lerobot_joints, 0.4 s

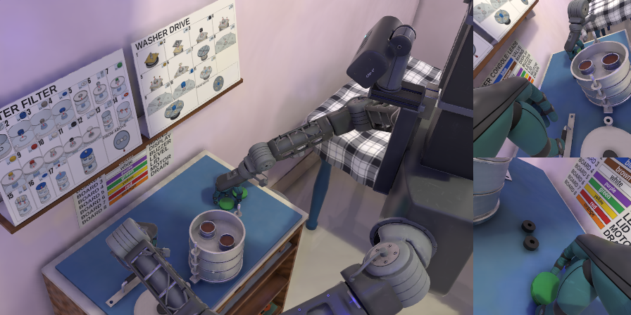R joints 40 47 -72 85 45 -32 20, 554 -230 27, 0 0 -100, 89 45 0, 32, tips 15 14 125, 15 79 125, 6 43 72, -10 40 64. L joints 52 41 -48 79 88 -73 -50, 602 211 246, 0 0 -100, -29 96 0, 27, tips 15 -26 124, 21 -68 125, 4 -68 125, -13 -68 122. Torso joints 456. Base. Camera 156 933 1390, 23 -69 -68, -93 -37 7
{"right_j1.pos": 39.7, "right_j2.pos": 47.4, "right_j3.pos": -71.6, "right_j4.pos": 84.9, "right_j5.pos": 45.1, "right_j6.pos": -31.8, "right_j7.pos": 20.4, "right_grip.pos": 34, "right_thumb_x.pos": 15.2, "right_thumb_y.pos": 13.7, "right_thumb_z.pos": 124.8, "right_index_x.pos": 15.3, "right_index_y.pos": 78.5, "right_index_z.pos": 125.5, "right_middle_x.pos": 6.4, "right_middle_y.pos": 43.4, "right_middle_z.pos": 72.1, "right_ring_x.pos": -9.9, "right_ring_y.pos": 40.3, "right_ring_z.pos": 64.2, "left_j1.pos": 52.4, "left_j2.pos": 40.9, "left_j3.pos": -48.1, "left_j4.pos": 79.0, "left_j5.pos": 87.6, "left_j6.pos": -73.0, "left_j7.pos": -49.8, "left_grip.pos": 28, "left_thumb_x.pos": 14.9, "left_thumb_y.pos": -26.1, "left_thumb_z.pos": 124.4, "left_index_x.pos": 20.7, "left_index_y.pos": -67.9, "left_index_z.pos": 125.0, "left_middle_x.pos": 3.6, "left_middle_y.pos": -67.8, "left_middle_z.pos": 125.3, "left_ring_x.pos": -12.9, "left_ring_y.pos": -67.8, "left_ring_z.pos": 121.8, "t1.pos": 456.4, "forward.pos": 0.0, "left.pos": 0.0, "turn_left.pos": 0.0}

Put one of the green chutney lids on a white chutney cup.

{"right_j1.pos": 40.8, "right_j2.pos": 49.9, "right_j3.pos": -70.5, "right_j4.pos": 89.4, "right_j5.pos": 45.9, "right_j6.pos": -35.0, "right_j7.pos": 21.1, "right_grip.pos": 16, "right_thumb_x.pos": 16.1, "right_thumb_y.pos": 31.8, "right_thumb_z.pos": 121.6, "right_index_x.pos": 16.3, "right_index_y.pos": 60.0, "right_index_z.pos": 122.4, "right_middle_x.pos": 6.4, "right_middle_y.pos": 43.4, "right_middle_z.pos": 67.6, "right_ring_x.pos": -9.9, "right_ring_y.pos": 40.3, "right_ring_z.pos": 60.3, "left_j1.pos": 52.4, "left_j2.pos": 40.8, "left_j3.pos": -48.1, "left_j4.pos": 78.9, "left_j5.pos": 87.6, "left_j6.pos": -73.0, "left_j7.pos": -49.8, "left_grip.pos": 27, "left_thumb_x.pos": 14.9, "left_thumb_y.pos": -26.3, "left_thumb_z.pos": 124.4, "left_index_x.pos": 20.7, "left_index_y.pos": -67.8, "left_index_z.pos": 125.0, "left_middle_x.pos": 3.6, "left_middle_y.pos": -67.8, "left_middle_z.pos": 125.3, "left_ring_x.pos": -12.9, "left_ring_y.pos": -68.0, "left_ring_z.pos": 121.8, "t1.pos": 456.4, "forward.pos": 0.0, "left.pos": -0.1, "turn_left.pos": 0.0}
